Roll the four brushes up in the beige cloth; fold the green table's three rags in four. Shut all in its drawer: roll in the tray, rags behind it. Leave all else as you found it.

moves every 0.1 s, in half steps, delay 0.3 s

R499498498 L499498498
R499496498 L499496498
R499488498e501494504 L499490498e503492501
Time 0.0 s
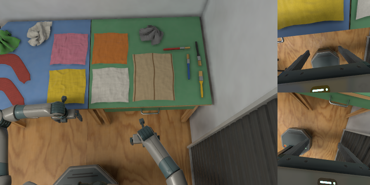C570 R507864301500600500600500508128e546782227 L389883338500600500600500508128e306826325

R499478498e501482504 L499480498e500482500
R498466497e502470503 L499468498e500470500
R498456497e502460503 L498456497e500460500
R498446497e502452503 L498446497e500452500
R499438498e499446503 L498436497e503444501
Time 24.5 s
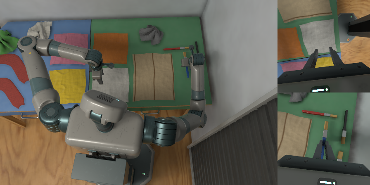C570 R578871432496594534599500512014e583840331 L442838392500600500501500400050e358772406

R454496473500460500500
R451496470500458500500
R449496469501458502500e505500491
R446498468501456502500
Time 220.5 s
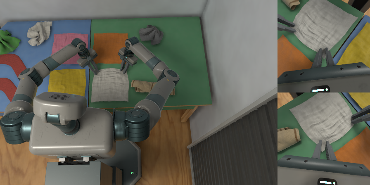C570 R471881424475593473427500568013e538803375 L426882422528593475432500426009e350806377

R493504493500500500497 L505504491
R493504493 L505504493500500500497
R493504491498500500497 L505504493
R493504491 L505504493
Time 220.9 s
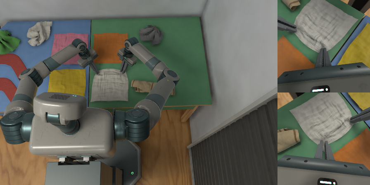C570 R470881424475593473427500568003e538803375 L427882421528593475432500426001e350806377

hold
hold
hold
R499488488510492501500 L501488488508506501500
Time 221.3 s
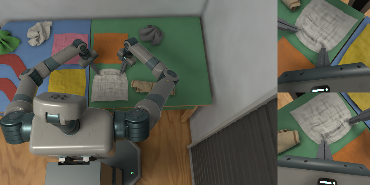C570 R469881423475593473427500568002e538804375 L428882421528593475432500426000e350806377

R500474480518486502500 L502472480518514502500
R501458474524480501500 L501458474524520501500
R501450470526478501500 L499450470528522501500
R501448470526478501500 L499448472528522501500
R501452474526478501500 L497452474526520501500
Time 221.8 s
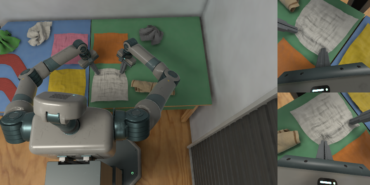C570 R469879422476594477424496564002e543803373 L428880419526594479429504430000e346806376

R500466482 L498466482518514500500
R499482490510492501500
L500492496
hold
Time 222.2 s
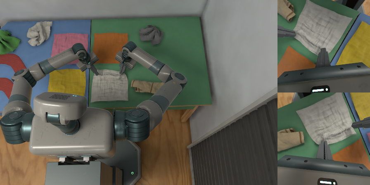C570 R469871417477597490416486552002e550801369 L428871415524597492421515441000e340804375

hold
hold
L501506510497496506510
L502514520493492511521
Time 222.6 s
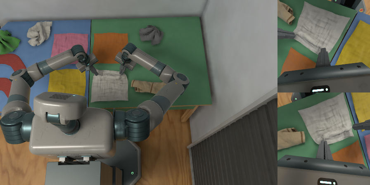C570 R469870417477597491415485551002e551801369 L428870414524597493420516442000e339804375

L503522530492488515500
L503524530492488515510
L503524526492490515500
L502522520493492511511
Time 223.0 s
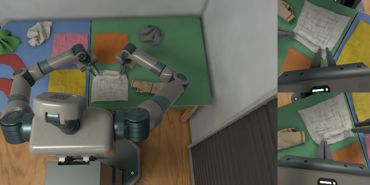C570 R469870417477597491415485551002e551801369 L428872416521598492421511440021e344803377

L502520514495494509500
L499520510499494506500
L501518506
L500520502
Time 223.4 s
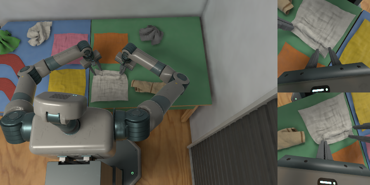C570 R469870417477597491415485551002e551801369 L429876421513598487424502435042e351803380

L498520500
L498518498
L498518498
L500516498
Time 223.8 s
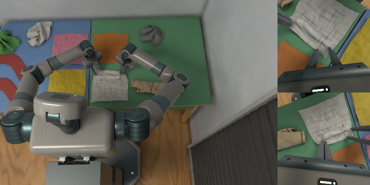C570 R469870417477597491415485551002e551801369 L429879422512598487425500433042e353804380

L500512498
hold
hold
hold
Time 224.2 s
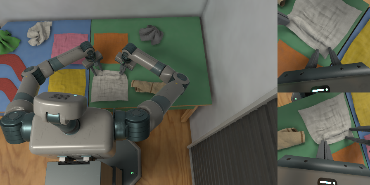C570 R469870417477597491415485551002e551801369 L429882422511599487425500433042e354805379

L500506498509500505500
L500506498515500512500
L500506496518500516500
L500506496515500512493
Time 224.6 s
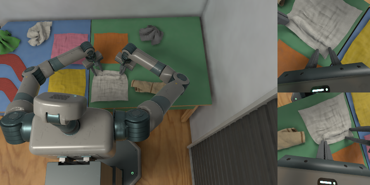C570 R469870417477597491415485551002e551801369 L429882422510599489426500433042e354804380

hold
L502504496
L500504496502500502500
hold
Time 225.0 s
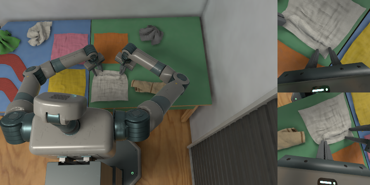C570 R469870417477597491415485551002e551801369 L429883422503600497425500433036e355805380

L500504496500500500496
L502504496
L502504496500500498495
hold
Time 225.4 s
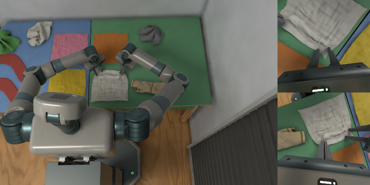C570 R469870417477597491415485551002e551801369 L429883422502600498425500433032e356805380

L502504496500500498495
L501504494
L501504494500500500495
hold
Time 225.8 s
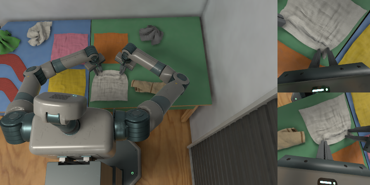C570 R469870417477597491415485551002e551801369 L429883422502600498425500433022e356805380

L501504494
hold
L502504496500500498495
hold
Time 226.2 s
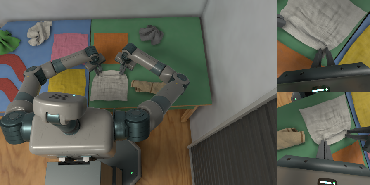C570 R469870417477597491415485551002e551801369 L430883422502600498425500433017e356805380

L502504496500500498496
hold
L501504494500500500497
hold
